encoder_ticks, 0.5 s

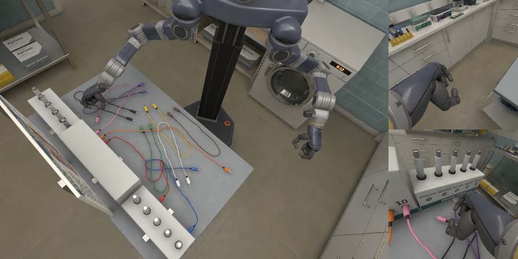R joints 99 57 -86 99 26 -68 87, 439 -548 60, 41 9 -91, 20 -98 -1, 13, tips 17 27 106, 17 67 108, 7 44 74, -10 40 66, -21 39 60. L joints 101 63 -81 113 59 -65 51, 443 399 131, 24 -35 -91, -82 -57 0, 9, tips 17 -30 106, 18 -65 108, 7 -43 74, -10 -40 66, -21 -39 60. Torso joints 580. Base. Camera 920 -46 982, -48 -2 -88, -22 97 10
3174,2699,1074,3175,2346,1271,3041,13,17,27,106,17,67,108,7,44,74,-10,40,66,-21,39,60,3193,2770,1127,3334,2714,1308,2629,9,17,-30,106,18,-65,108,7,-43,74,-10,-40,66,-21,-39,60,580,0,0,2048

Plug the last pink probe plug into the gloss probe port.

3128,2641,1036,3089,2263,1344,3069,14,17,27,106,17,68,108,7,43,73,-10,40,66,-21,39,59,3193,2770,1127,3335,2715,1308,2629,9,17,-30,106,17,-64,108,7,-43,74,-10,-40,66,-21,-39,60,581,0,0,2048
